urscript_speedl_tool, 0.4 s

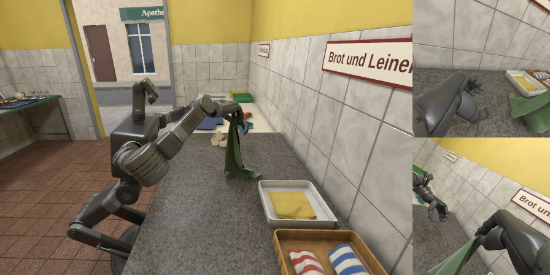R 121 307 870, 44 82 37, 63 -58 52, 0, tips 14 42 124, 21 49 125, 6 50 126, -13 47 121, -28 49 109. L 185 463 1102, 3 61 -80, -100 9 3, 42, tips 15 -18 124, 21 -75 125, 4 -75 125, -12 -76 122, -28 -78 109. Base. Camera 604, -1 41 91, 100 3 0

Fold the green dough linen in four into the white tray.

speedl(in_tool([-0.011, 0.039, -0.033, 0.01, -0.08, 0.16]), a=5) # right
rq_move(254) # right
set_thumb([0.000, 0.000, 0.000]) # right
set_index([0.000, 0.000, 0.000]) # right
set_middle([0.000, 0.000, 0.000]) # right
set_ring([0.000, 0.000, 0.000]) # right
set_little([0.000, 0.000, 0.000]) # right
speedl(in_tool([0.001, -0.001, -0.002, 0.02, 0.00, -0.02]), a=5) # left
rq_move(160) # left
set_thumb([0.000, -0.010, 0.000]) # left
set_index([0.000, 0.007, 0.000]) # left
set_middle([0.000, 0.002, 0.000]) # left
set_ring([0.000, 0.010, 0.000]) # left
set_little([0.001, 0.010, 0.000]) # left
set_base([0.000, 0.000, 0.000])
